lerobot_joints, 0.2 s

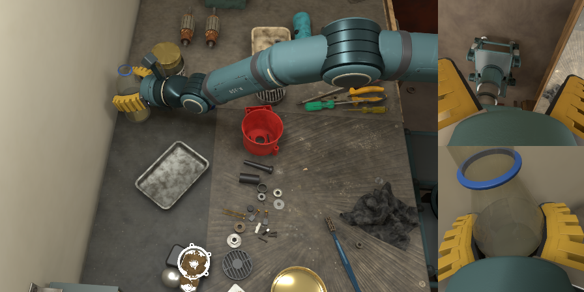R joints 84 58 -19 59 -155 24 -1, -23 -979 102, -26 -90 -34, -96 28 0, 57. L joints -33 42 -1 86 -18 64 42, 530 -80 310, 0 0 -100, 0 -100 0, 87. Torso joints 182. Camera 572 -728 921, -49 -3 -87, -7 100 0
{"right_j1.pos": 83.7, "right_j2.pos": 57.9, "right_j3.pos": -19.3, "right_j4.pos": 59.4, "right_j5.pos": -154.7, "right_j6.pos": 24.3, "right_j7.pos": -1.2, "right_grip.pos": 66, "left_j1.pos": -33.5, "left_j2.pos": 41.8, "left_j3.pos": -1.3, "left_j4.pos": 86.3, "left_j5.pos": -17.8, "left_j6.pos": 64.0, "left_j7.pos": 41.9, "left_grip.pos": 100, "t1.pos": 182.4}

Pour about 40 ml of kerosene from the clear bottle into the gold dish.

{"right_j1.pos": 83.3, "right_j2.pos": 54.3, "right_j3.pos": -19.5, "right_j4.pos": 62.0, "right_j5.pos": -155.3, "right_j6.pos": 23.4, "right_j7.pos": -1.4, "right_grip.pos": 59, "left_j1.pos": -33.5, "left_j2.pos": 41.8, "left_j3.pos": -1.3, "left_j4.pos": 86.3, "left_j5.pos": -17.8, "left_j6.pos": 64.0, "left_j7.pos": 41.9, "left_grip.pos": 100, "t1.pos": 182.5}
